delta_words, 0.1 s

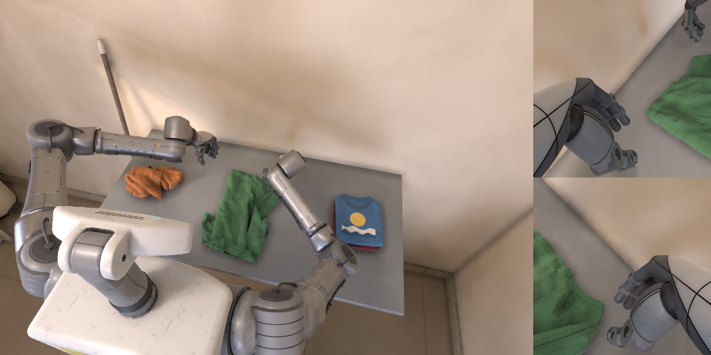R 77 1018 799, 0 100 -2, 0 2 100, 35, tips 14 25 134, 25 77 136, 6 77 136, -11 77 131. L -215 940 828, -4 100 -7, -54 -8 -83, 36, tips 14 -25 135, 25 -77 135, 7 -77 135, -11 -77 131. Base. Camera 1104, 1 79 62, 100 -1 0

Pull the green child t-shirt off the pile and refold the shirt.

R left 10 down 18 away 9 tipaway 1 cw 1 open 1t500500500i500499500 L close 1t500500500 B500500500
